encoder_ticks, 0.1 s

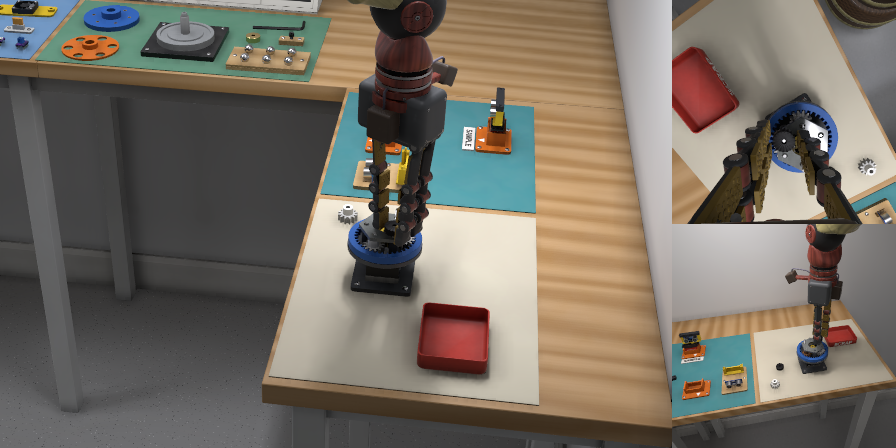R joints -17 41 29 58 0 51 138, 727 210 104, 0 0 -100, -85 53 0, 28. Torso joints 325. Camera 754 -922 849, -7 83 -56, 99 10 2
1859,2511,2383,2709,2052,2633,3620,28,325

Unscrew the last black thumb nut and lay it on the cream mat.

1859,2512,2382,2711,2052,2632,3909,15,325
